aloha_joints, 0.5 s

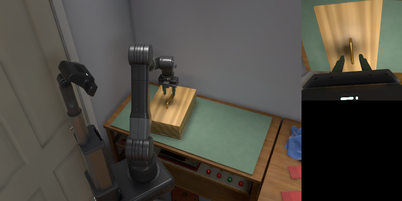R joints -50 38 84 0 57 12, 434 347 203, 1 0 -100, 63 -78 0, 46. Torso joints 493. Base. Camera -276 -917 1445, 31 68 -66, 87 -49 -9
[-0.876, 0.664, 1.472, -0.004, 0.999, 0.201, 0.41, 0.493, 0.000, 0.000, 0.000]

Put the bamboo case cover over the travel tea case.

[-0.877, 0.586, 1.411, -0.004, 1.140, 0.202, 0.41, 0.492, 0.000, 0.000, 0.000]
